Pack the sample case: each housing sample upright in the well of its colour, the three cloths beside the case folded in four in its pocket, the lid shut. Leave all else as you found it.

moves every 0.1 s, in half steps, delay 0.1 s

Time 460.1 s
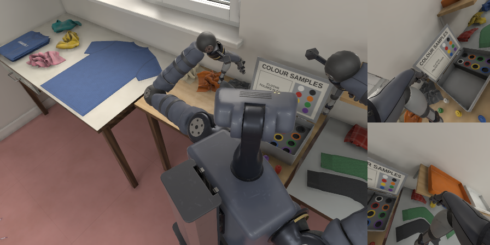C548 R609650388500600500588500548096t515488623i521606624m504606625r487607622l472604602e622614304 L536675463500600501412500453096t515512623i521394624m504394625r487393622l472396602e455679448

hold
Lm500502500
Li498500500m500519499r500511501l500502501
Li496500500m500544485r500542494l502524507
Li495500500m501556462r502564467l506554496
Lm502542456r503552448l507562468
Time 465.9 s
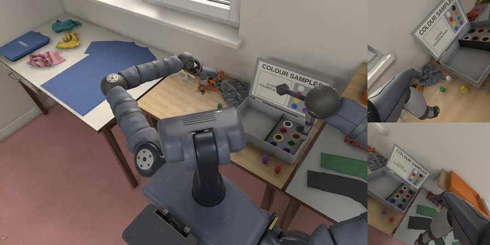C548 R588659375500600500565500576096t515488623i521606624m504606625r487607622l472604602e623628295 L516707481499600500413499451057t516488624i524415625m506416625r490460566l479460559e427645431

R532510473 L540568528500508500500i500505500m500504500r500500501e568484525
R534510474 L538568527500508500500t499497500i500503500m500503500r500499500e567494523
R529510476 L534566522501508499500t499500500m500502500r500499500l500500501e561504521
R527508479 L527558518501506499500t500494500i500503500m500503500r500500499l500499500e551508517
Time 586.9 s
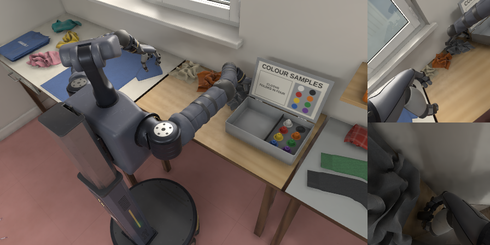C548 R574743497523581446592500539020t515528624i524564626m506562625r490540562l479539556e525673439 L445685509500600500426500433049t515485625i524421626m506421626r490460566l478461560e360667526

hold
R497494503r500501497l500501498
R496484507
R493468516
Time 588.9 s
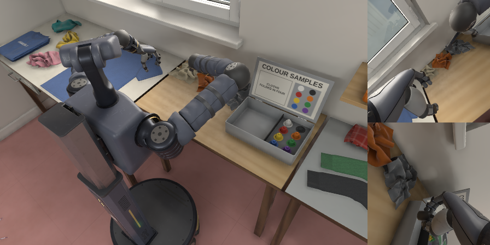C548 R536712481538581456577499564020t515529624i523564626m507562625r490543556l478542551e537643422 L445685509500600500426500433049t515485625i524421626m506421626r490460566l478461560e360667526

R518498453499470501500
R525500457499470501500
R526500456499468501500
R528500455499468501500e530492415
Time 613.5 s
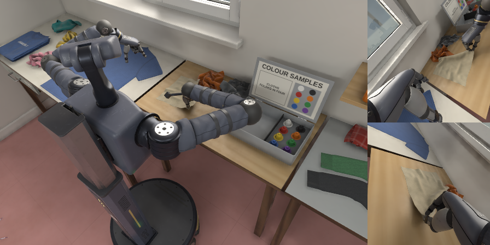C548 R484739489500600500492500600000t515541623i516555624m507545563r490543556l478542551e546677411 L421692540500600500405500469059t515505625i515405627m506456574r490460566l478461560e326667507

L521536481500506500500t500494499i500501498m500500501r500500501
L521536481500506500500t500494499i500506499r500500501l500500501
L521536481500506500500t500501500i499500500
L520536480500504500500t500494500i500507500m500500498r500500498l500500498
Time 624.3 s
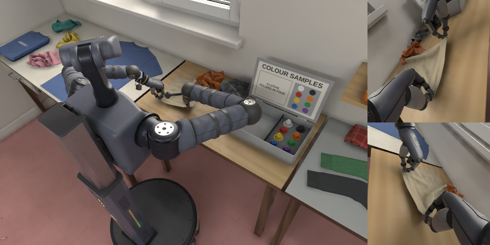C548 R484739489500600500492500600000t515541623i516555624m507545563r490543556l478542551e546676411 L443747520500600500401500484000t514457621i517448623m507455563r490457556l478459551e340687514

L500482500t504480491i504519490
L500480500
L500480500t501502503i499497503m499501512r500502510l501502508
L500480500
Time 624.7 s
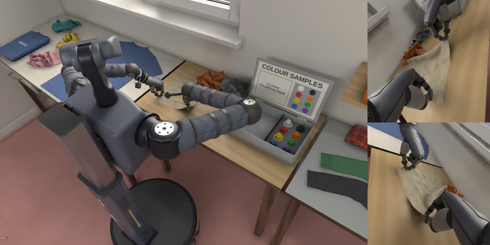C548 R484739489500600500492500600000t515541623i516555624m507545563r490543556l478542551e546676411 L443744520500600500401500484000t514456622i517448623m507455563r490457556l478459551e339686514

L500480500t502500502i500500502r500502508
L500480500i501505500
L500488500t502487495i502514494m500500499r500500499l500500499
Lt503476490i504524489m500500497r500500497l500500497
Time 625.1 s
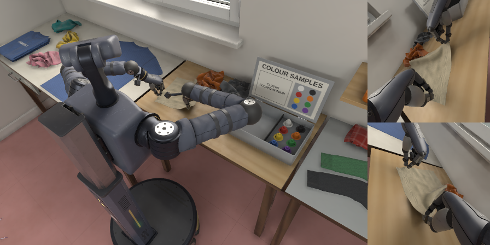C548 R484739489500600500492500600000t515541623i516555624m507545563r490543556l478542551e546676411 L443740520500600500401500484000t515458625i516446626m506456574r490460566l479461559e339685514

Lt503479491i504520491l501500497
L500500500t502487495i502513495m500500498r500500498l501500498
L500500500500500497500t502495497i501506497
L499500499501500496500t501511500i500490500m500500501r500500501l500500502
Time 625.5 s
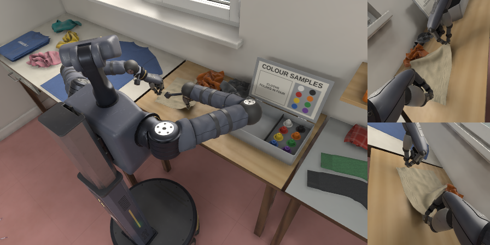C548 R484739489500600500492500600000t515541623i516555624m507545563r490543556l478542551e546676411 L443739520500600500401500484000t514456624i516448626m506456572r490460563l479461556e339685514

L501504490501500496500t501525501i499477501m500500502r500500502
L507510479t501526501i499475501
L508520480m500500502r500500502l500500502
L504528490t500507499i499493499
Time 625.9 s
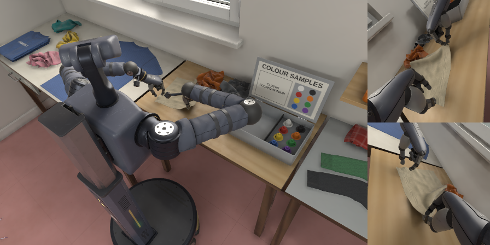C548 R484739489500600500492500600000t515541623i516555624m507545563r490543556l478542551e546676411 L444740518503600500401503484019t515477625i516429626m506456573r490460564l479461558e339685514

L499528499
L499522499
L500516500i500501500
L500512500
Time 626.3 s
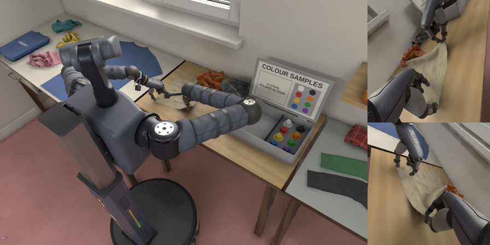C548 R484739489500600500492500600000t515541623i516555624m507545563r490543556l478542551e546676411 L444745517503600500401503484029t515483624i515422625m506456574r490460566l479461559e339687514

L500506500
L500506500t500499501i500501500
hold
hold
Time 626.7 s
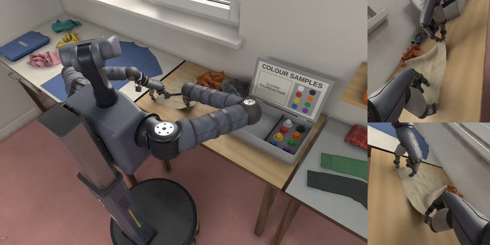C548 R484739489500600500492500600000t515541623i516555624m507545563r490543556l478542551e546676411 L444746516503600500401503484029t515484624i515423625m506456574r490460566l479461559e340688514

Li500501500
Lt501494499i501506499m500500499r500500499l500500499
Lt500498500i500501500m501500500r500500501l501500500
Lt501494499i500505499m500500499r500500499l500500499
Lt500499500i499499500m500500501r500500501l500500501
Lt500495500i500504500m500500499r500500499l500500499
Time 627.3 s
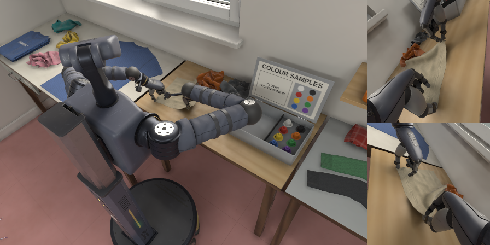C548 R484739489500600500492500600000t515541623i516555624m507545563r490543556l478542551e546676411 L444746516502600500401502484024t515481624i515428625m506456573r490460565l479461559e340688514

Lt500499500i500499500m500500501r500500501l500500501
Lt501495500i501504500m500500499r500500499l500500499
Lt501499500i500499500m500500501r500500501l500500501
Lt501495500i500504500m500500499r500500499l501500500
Lt501492499i500506499m500500497r500500497l501500497
Ll501500497
Lt500492499i500505499m500500497r500500497
Li500503500m500500497r500500497l500500498
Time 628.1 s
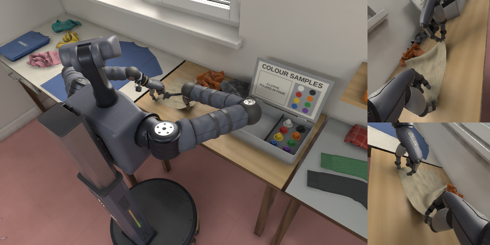C548 R484739489500600500492500600000t515541623i516555624m507545563r490543556l478542551e546676411 L444747516502600500401502484016t515476624i516434624m506456571r490460563l479461557e340688514

Lt500496500m500500497l500500498
Lt500496500i500503500m500500497r500500497l500500498
Li500503500m500500497r500499498l500499498
Lt500496499i500503499
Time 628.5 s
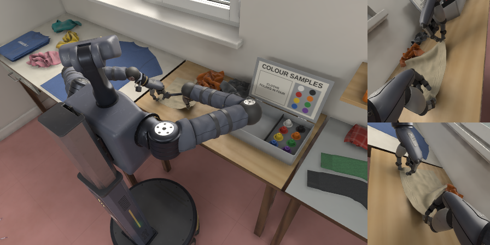C548 R484739489500600500492500600000t515541623i516555624m507545563r490543556l478542551e546676411 L444747516502600500401502484011t515472623i516437624m507456568r490460560l479461555e340688514

Lt501496499i500503499m500499498r500499499
Lt501496500r500499499l500499499
hold
Lr499499499
Lt500498500i500502501r499499499
Li500502500
Lt500498500i500503500
Lt500497499i500503499
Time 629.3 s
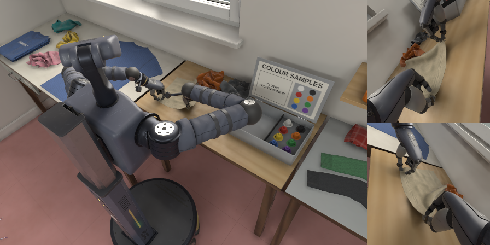C548 R484739489500600500492500600000t515541623i516555624m507545563r490543556l478542551e546676411 L444747516503600500401503484003t515466623i516442624m507456565r490458558l478459553e340688514

hold
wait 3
Lt501497500i501504500r500499499l500500499
Li501504499m500500499
Lt501496500i501504499
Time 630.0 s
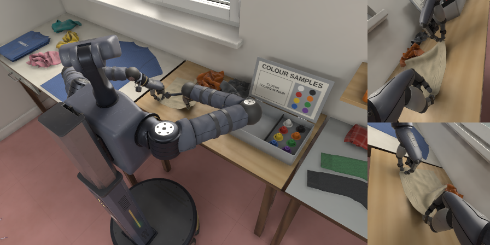C548 R484739489500600500492500600000t515541623i516555624m507545563r490543556l478542551e546676411 L444747516503600500401503484000t515463622i517444624m507456565r490458557l478459552e340688514

Lt500496499i500504499r500499499l500499499
Lm500499499
Lt500497499
L500500500t500497499i500504499
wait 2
L499498501t501494499i501506498
L499496501t501490497i502510496
